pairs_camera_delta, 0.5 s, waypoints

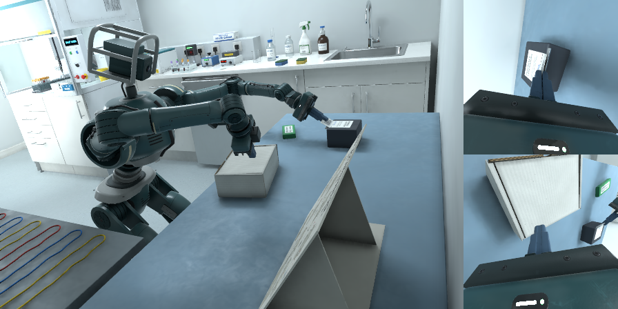R 61 -3 1077, 29 54 79, 15 -84 52, 0. L 364 -137 1405, 72 58 -38, -32 76 56, 0. Base. Camera 546, -15 -92 -37

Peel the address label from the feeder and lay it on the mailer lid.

R: position x=+0 y=+0 z=+0 grip=+1 | L: position x=+12 y=-58 z=-36 rotation rx=+5.3 ry=-4.8 rz=+9.0 grip=-1 | base forward=+0 left=+0 turn_left=+0.0
